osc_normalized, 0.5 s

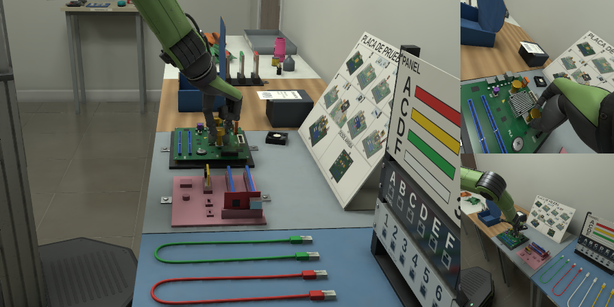R 349 -433 872, -3 2 -100, 98 18 -2, 8, tips 13 31 125, 17 65 126, 7 44 70, -10 41 62. Base. Camera -95 -1434 1273, 39 83 -39, 91 -42 2

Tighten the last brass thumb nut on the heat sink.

[0.000, 0.000, 0.000, 0.000, 0.000, 0.000, 0.68, -0.005, -0.071, 0.012, -0.010, 0.066, 0.011, 0.000, 0.000, 0.012, 0.000, 0.000, 0.000, 0.000, 0.000, 0.000]
